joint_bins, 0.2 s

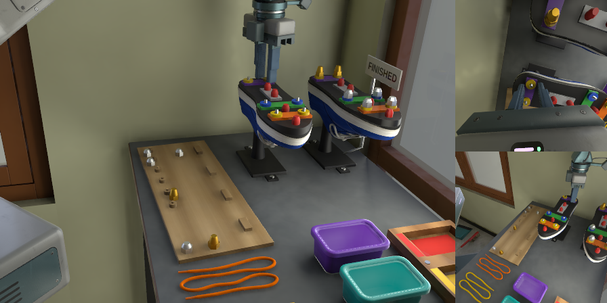R joints 3 56 -10 53 8 71 10, 734 -91 949, 1 -1 -100, -36 -93 1, 27. Torso joints 511. Base. Camera -107 -527 1229, 76 47 -44, 54 -84 3

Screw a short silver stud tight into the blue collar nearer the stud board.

128 125 128 127 128 131 128 64 128 128 128 128
